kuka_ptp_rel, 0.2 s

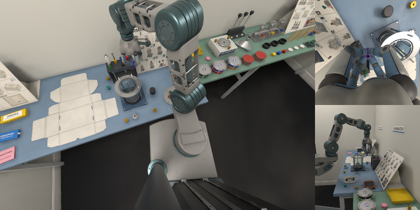R joints -6 -34 16 97 0 67 -84, 518 268 224, 0 0 -100, -57 82 0, 12, tips 0 -14 157, 16 0 157, 0 17 157, -16 0 157. Torso joints 588. Base. Camera -1 159 757, 40 -2 -92, -6 -100 0

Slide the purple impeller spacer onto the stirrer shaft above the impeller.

PTP_REL {A1 -1.78, A2 -3.94, A3 -5.86, A4 1.76, A5 0.84, A6 4.24, A7 -3.26}
GRIP(0.0)
